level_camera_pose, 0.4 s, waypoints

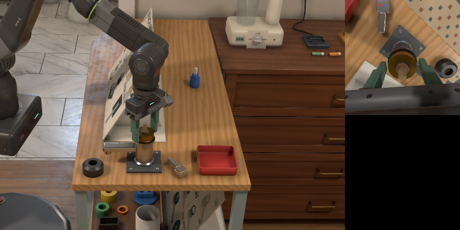R -34 923 1330, 0 100 -1, -68 0 -74, 62. Base. Camera 1031, 3 54 84, 100 -5 0
R491731583500600499432500426062 B500500500

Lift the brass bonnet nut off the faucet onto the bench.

R491731582500600500432500427011
